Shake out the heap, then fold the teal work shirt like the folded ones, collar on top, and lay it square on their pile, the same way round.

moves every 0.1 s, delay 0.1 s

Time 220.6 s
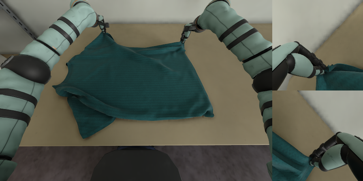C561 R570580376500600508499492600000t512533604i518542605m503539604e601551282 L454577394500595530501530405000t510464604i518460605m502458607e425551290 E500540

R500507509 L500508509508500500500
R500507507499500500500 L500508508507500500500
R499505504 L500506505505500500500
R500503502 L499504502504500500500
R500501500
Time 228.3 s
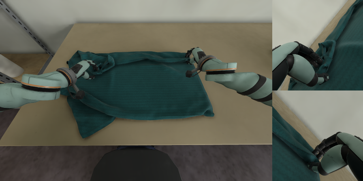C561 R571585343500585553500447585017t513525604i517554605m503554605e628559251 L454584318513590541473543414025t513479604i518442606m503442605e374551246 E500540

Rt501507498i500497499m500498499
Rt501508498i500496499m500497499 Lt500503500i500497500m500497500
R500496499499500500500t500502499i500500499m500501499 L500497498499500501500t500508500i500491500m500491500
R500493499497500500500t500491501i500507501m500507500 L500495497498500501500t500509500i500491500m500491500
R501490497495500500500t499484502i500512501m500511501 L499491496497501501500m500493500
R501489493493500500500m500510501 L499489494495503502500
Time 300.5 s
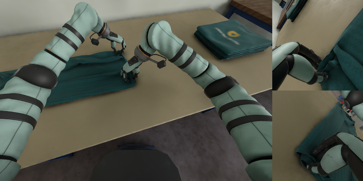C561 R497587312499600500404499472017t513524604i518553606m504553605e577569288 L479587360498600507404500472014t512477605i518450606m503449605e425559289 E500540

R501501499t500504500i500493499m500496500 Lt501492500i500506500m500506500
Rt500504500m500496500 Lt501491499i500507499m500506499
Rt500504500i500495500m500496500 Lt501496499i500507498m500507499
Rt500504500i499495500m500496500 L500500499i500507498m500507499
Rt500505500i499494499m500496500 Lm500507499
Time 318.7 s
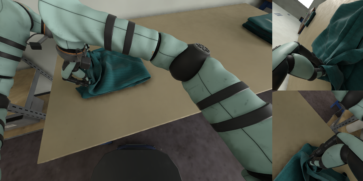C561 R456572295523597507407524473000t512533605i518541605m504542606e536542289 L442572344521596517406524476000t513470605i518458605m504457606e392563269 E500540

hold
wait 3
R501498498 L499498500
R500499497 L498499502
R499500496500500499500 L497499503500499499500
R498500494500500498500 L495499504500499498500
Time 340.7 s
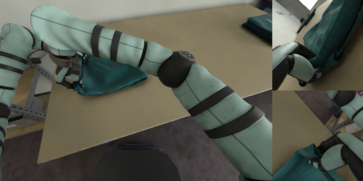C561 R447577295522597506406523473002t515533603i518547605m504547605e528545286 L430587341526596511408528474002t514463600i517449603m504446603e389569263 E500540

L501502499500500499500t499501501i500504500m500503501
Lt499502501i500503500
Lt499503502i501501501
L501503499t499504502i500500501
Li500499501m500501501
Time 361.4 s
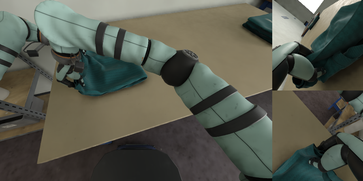C561 R449575295520598506406521473002t515533603i518547605m504547605e531545287 L436577342530594514409533475002t514467603i518452605m504453605e386558263 E500540

R506488500500500503500 L506487500501500503500
R507487500501499503500 L507485500501499503500
R508486500501500503500 L508484501501499503500
R507485500500500503500 L508484501501500503500
R507485501500500503500 L507484501501500504500
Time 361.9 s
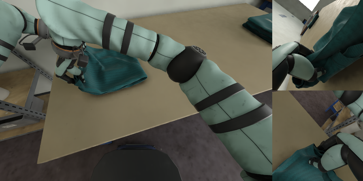C561 R452569296515599507405516472002t515533603i518547605m504547605e535543289 L438571343526595515408529475002t514467603i518452605m504453605e387554265 E500540

R508486501500500503500 L507484500501500504500
R508486500500500503500 L508483500501500503500
R508485501500500503500 L508484501501499503500
R507485500501500502500 L507484501501499503500
R507485500501500502500 L507483500501500503500
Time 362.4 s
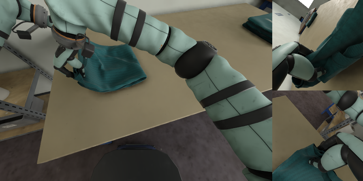C561 R455562297509599507404511472002t515533603i518547605m504547605e540541290 L442563344519597517406523475002t514467603i518452605m504453605e389549268 E500540

R507486501500499503500 L507484500501500503500
R507487501500499503500 L507486501501500503500
R507488500500500503500 L507487501500500503500
R505490499 L505489500500499502500
R504493500500500501500 L503492499501499502500
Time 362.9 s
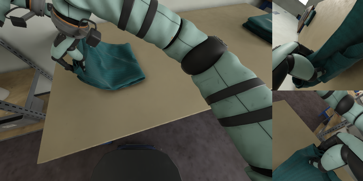C561 R458555298504600508404506472002t515533603i518547605m504547605e544539291 L445556345514598517405518475002t514467603i518452605m504453605e392544272 E500540

L502495498501500501500
hold
R501498499 L501498499
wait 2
R502498498 L501497499
R503495499501500501500 L503495499
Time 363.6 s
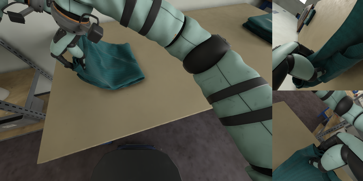C561 R459554298503600508404505472002t515533603i518547605m504547605e544538292 L446554345512598518405517474002t514467603i518452605m504453605e392543272 E500540

R506491500 L506491500500500501500
R509487500500500502500 L508487501
R511484501500500502500 L510483501500500502500
R512482502500500503500 L512481501501500502500
R513480502501500503500 L513479502501499502500
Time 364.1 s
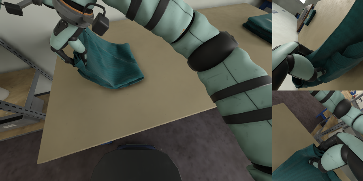C561 R462549299501600508404503472002t515533603i518547605m504547605e547536292 L448549346511598518404515475002t514467603i518453605m504453605e395540275 E500540

R514479502501500503500 L513479502501499503500
R514479502 L514479502
R513481501500500502500 L513480502501500502500
R511483501500500503500 L511482501501500502500
R509486501 L508486500
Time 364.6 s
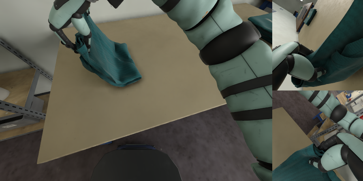C561 R469539300496599509404499472002t515533603i518547605m504547605e553532293 L455539348507598519404512474002t514467603i518453605m504453605e402533279 E500540

R506490500500500501500 L506489500
R503494499 L504494500
L502497499
hold
hold
L501498498500500501500
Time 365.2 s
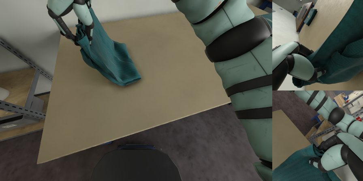C561 R471535301494599509404497472002t515533603i518547605m504547605e555530292 L457535349506598519404511474002t514467603i518453605m504453605e404531280 E500540

hold
R502496498 L501494498
R501489497501500500500e501490496 L501487497501500500500e506492500
R501480497e502478491 L501479496e508484497
R501473495501500501500e502471489 L501472495501500500500e511477496
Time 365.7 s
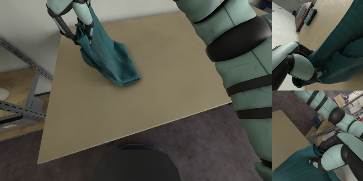C561 R471535301494599510404497472002t515533603i518547605m504547605e555529292 L457534349505598520404510474002t514467603i518453605m504453605e405530281 E500540

R501472495501500501500e500471489 L502471496e514476498
R502476499e499475490 L501475499e514477498
R502480501e498479490 L501480500e512479497
R501480501e497478490 L501480500e512478496
R501476499e497475489 L501477499e513475496
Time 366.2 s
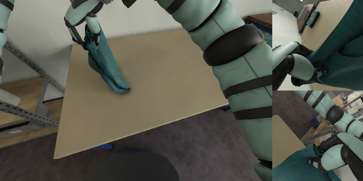C556 R471538310493599511404497472002t515533603i518547605m504547605e556531296 L457537358505598520404511474002t514467603i518453605m504453605e410534288 E500540

R501477498e497477490 L501477498e513476496
R501479499500500500500e496479491 L501479499e514478497
R502482501e496482492 L502483500e515480498
R502485501e496484492 L502486501e514481498
R501489501e497487493 L501490501e513484498
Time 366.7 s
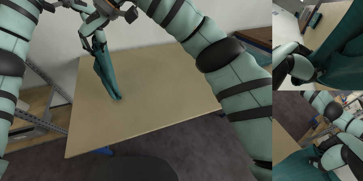C552 R471543320493599510404497472002t515533603i518547605m504547605e555534300 L457542367505598520404511474002t514467603i518453605m504453605e416537294 E500540

R501495500499500500500 L501496500499500500500e511493499
R501499500 Le508499502
L501500499500499501500
hold
hold
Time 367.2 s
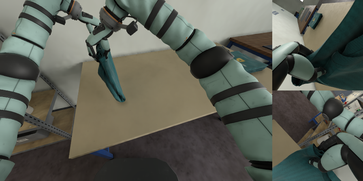C551 R471548324494599509404496472002t515533603i518547605m504547605e554537301 L457548372505598519404510474002t514467603i518453605m504453605e419540297 E500540

hold
hold
L501497498
hold
hold
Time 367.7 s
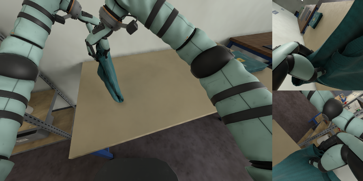C551 R471547324494599509404497472002t515533603i518547605m504547605e554537301 L457547372505598519404510473002t514467603i518453605m504453605e419540297 E500540

hold
hold
hold
hold
hold
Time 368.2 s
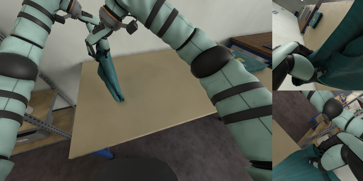C551 R471547324494599509404497472002t515533603i518547605m504547605e554537301 L457547372505598519404510473002t514467603i518453605m504453605e419540297 E500540

hold
hold
hold
B501497500
B504490499
B507481497
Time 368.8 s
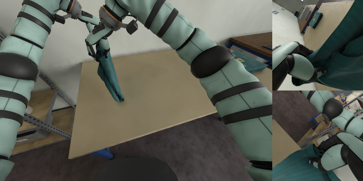C551 R471547324494599509404497472002t515533603i518547605m504547605e554537301 L457547372505598519404510473002t514467603i518453605m504453605e419540297 E500540

B511472496
B514463496
B516455495
B518449493
B521445493
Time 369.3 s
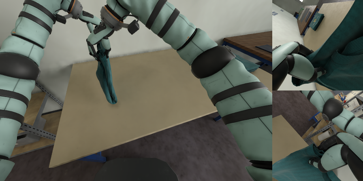C551 R472547324494599509404496472002t515533603i518547605m504547605e552537300 L458547372505598519404510473002t514467603i518453605m504453605e417540296 E500540

B522441493
B523438492
B523437492
B523437492
B522439492
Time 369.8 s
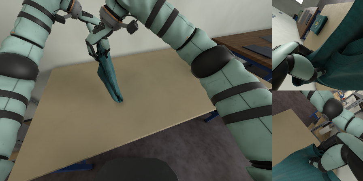C551 R471547324494599509404496472002t515533603i518547605m504547605e550537300 L457547372505598519404510473002t514467603i518453605m504453605e415540295 E500540

R500498497 B521442493
B520447494
B518453494
B515460495
B512467496
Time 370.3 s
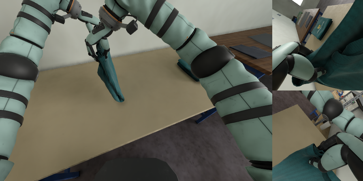C551 R471547323493599509404496472002t515533603i518547605m504547605e551537300 L457547371504598519404510473002t514467603i518453605m504453605e415540295 E500540

B509476497
B506485498
hold
hold
hold
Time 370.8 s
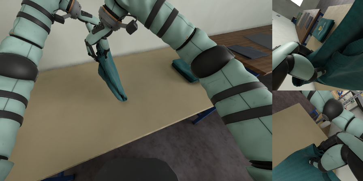C551 R470547323493599509404496472002t515533603i518547605m504547605e553537301 L457547371504598519404510473002t514467603i518453605m504453605e417540296 E500540

hold
hold
hold
hold
hold
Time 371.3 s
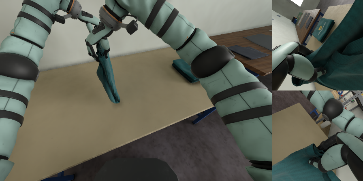C551 R471547324494599509404496472002t515533603i518547605m504547605e554537301 L457547372505598519404510473002t514467603i518453605m504453605e419540297 E500540

hold
hold
hold
hold
hold
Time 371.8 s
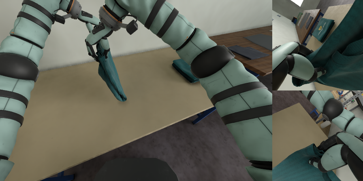C551 R471547324494599509404497472002t515533603i518547605m504547605e554537301 L457547372505598519404510473002t514467603i518453605m504453605e419540297 E500540

hold
hold
hold
hold
hold
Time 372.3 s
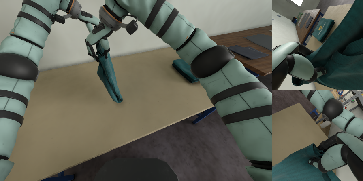C551 R471547324494599509404497472002t515533603i518547605m504547605e554537301 L457547372505598519404510473002t514467603i518453605m504453605e419540297 E500540

hold
hold
hold
hold
hold
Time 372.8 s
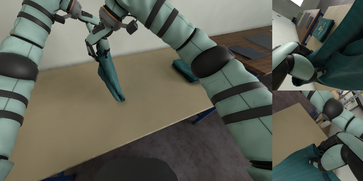C551 R471547324494599509404497472002t515533603i518547605m504547605e554537301 L457547372505598519404510473002t514467603i518453605m504453605e419540297 E500540

hold
hold
hold
hold
B501498500
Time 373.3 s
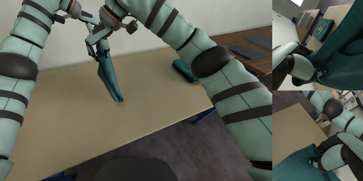C551 R471547324494599509404497472002t515533603i518547605m504547605e554537301 L457547372505598519404510473002t514467603i518453605m504453605e419540297 E500540

B503492500
B506484500
B509475500
B512467500
B515460500
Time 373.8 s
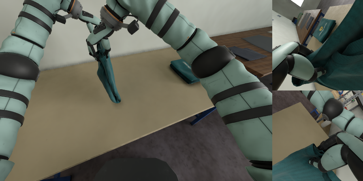C551 R472547324494599509404497472002t515533603i518547605m504547605e554537301 L458547372505598519404510473002t514467603i518453605m504453605e419540297 E500540

B517454500
B519448500
B521443499
B523440499
B524437500
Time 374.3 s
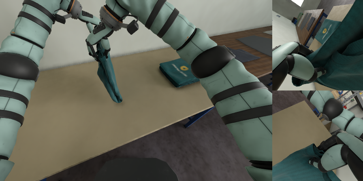C551 R471547324494599509404497472002t515533603i518547605m504547605e552537300 L458547372505598519404510473002t514467603i518453605m504453605e416540296 E500540

B524436500
B523436500
B523437500
B523440499
B521443499
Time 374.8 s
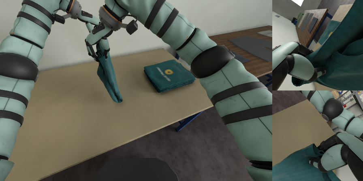C551 R471547324494599509404496472002t515533603i518547605m504547605e550537300 L457547372505598519404510473002t514467603i518453605m504453605e415540296 E500540

B519448500
B518453500
B516459500
B512467500
B509475500
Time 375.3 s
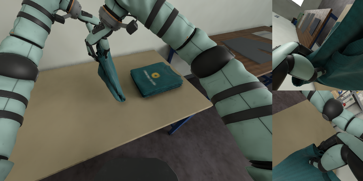C551 R471547323493599509404496472002t515533603i518547605m504547605e551537300 L457547371504598519404510473002t514467603i518453605m504453605e416540296 E500540

B506483500
B503491500
hold
hold
hold
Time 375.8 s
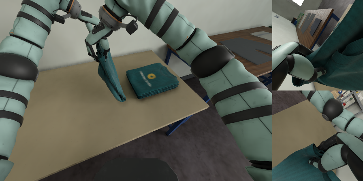C551 R471547323494599509404496472002t515533603i518547605m504547605e554537301 L457547371505598519404510473002t514467603i518453605m504453605e418540297 E500540

hold
hold
hold
hold
hold
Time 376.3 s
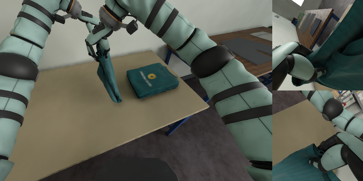C551 R471547324494599509404496472002t515533603i518547605m504547605e554537301 L457547372505598519404510473002t514467603i518453605m504453605e419540297 E500540

hold
hold
hold
hold
hold
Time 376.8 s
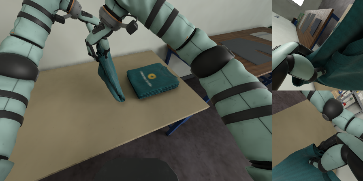C551 R471547324494599509404497472002t515533603i518547605m504547605e554537301 L457547372505598519404510473002t514467603i518453605m504453605e419540297 E500540

hold
hold
hold
hold
hold
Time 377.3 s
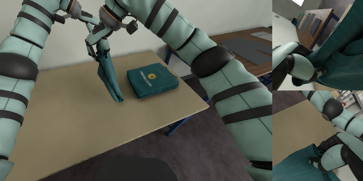C551 R471547324494599509404497472002t515533603i518547605m504547605e554537301 L457547372505598519404510473002t514467603i518453605m504453605e419540297 E500540

hold
hold
hold
hold
hold
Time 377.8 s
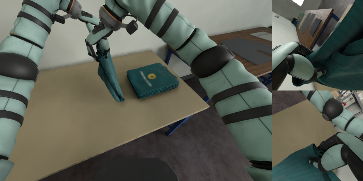C551 R471547324494599509404497472002t515533603i518547605m504547605e554537301 L457547372505598519404510473002t514467603i518453605m504453605e419540297 E500540

hold
hold
hold
hold
hold
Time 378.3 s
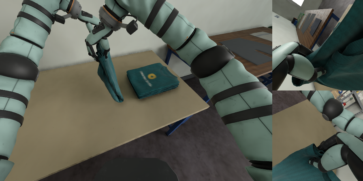C551 R471547324494599509404497472002t515533603i518547605m504547605e554537301 L457547372505598519404510473002t514467603i518453605m504453605e419540297 E500540

hold
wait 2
R502499500 L501499499
R502499501501499500500 L501500500500499501500
R503499503 L501501501500498501500
R504499504501498501500 L500501502500498501500
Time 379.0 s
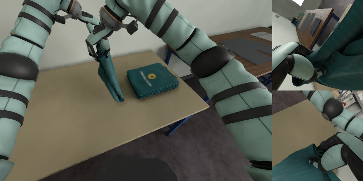C551 R471547324494599510404497471002t515533603i518547605m504547605e554537301 L457548372504598519404509473002t514467603i518453605m504453605e419540297 E500540

R504500505501498501500 L499502503500498501500
R504500505502498501500 L500503504500498501500
R504499506502497500500 L500503504500497501500
R504499506502497500500 L500502504500497501500
R503500505 L499502503500498501500
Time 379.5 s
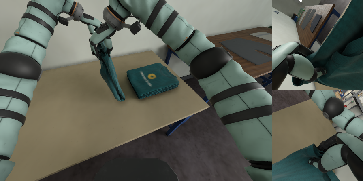C551 R472548328492599512406497467002t515533603i518547605m504547605e553538301 L456550375502598519405508469002t514467603i518453605m504453605e421540298 E500540

R503500504501498501500 L500502502500498501500
R503499503 L500501501
R503499502501499500500 L500500501
L501499499501499500500
hold
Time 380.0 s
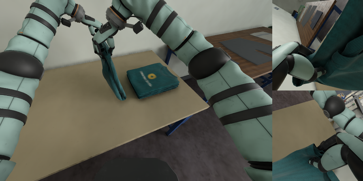C551 R473549331491599513407496464002t515533603i518547605m504547605e553538301 L455552377501598518406507466002t514467603i518453605m504453605e423539298 E500540

hold
hold
hold
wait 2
L502498497
R502497498
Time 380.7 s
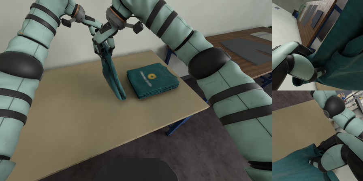C551 R473549331491599513407497464002t515533603i518547605m504547605e553538301 L456552377501598519406507465002t514467603i518453605m504453605e422540298 E500540

hold
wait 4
R500499498 L500498497
R499499497 L499498497 B501498500
R497498497 L497498496 B502496500
R497498497 L497499496 B502494500
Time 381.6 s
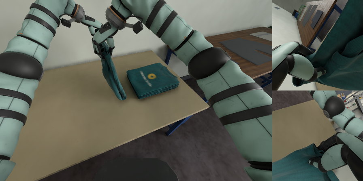C551 R473549331491599513407497464002t515533603i518547605m504547605e553538301 L455552377501598519407507465002t514467603i518453605m504453605e422540298 E500540

R495498496 L495498495 B503492500
R493498494 L493497493 B504491500
R492498494 L491498493 B505490500
R490499494 L489499494 B505488500
R488498493 L488498493 B505487500
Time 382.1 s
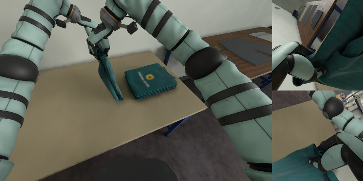C551 R469548329491599513407497464002t515533603i518547605m504547605e549537301 L451552375500598519407507465002t514467603i518453605m504453605e418541297 E500540

R489498492 L490498492 B506487500
R488498492 L488498492 B506486500
R488498493 L487498493 B506485500
R488498493 L488498492 B506485500
R488498493 L488498492 B506486501
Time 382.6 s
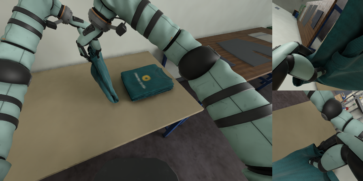C551 R462549326492599513407497464002t515533603i518547605m504547605e544536299 L444552372501598519407507465002t514467603i518453605m504453605e412543294 E500540

R488498493 L488498493 B506487501
R489498493 L489498493 B505488500
R490498493 L490499493 B505489500
R492498494 L492498493499500501500 B504490500
R494498495 L494497495 B504491500
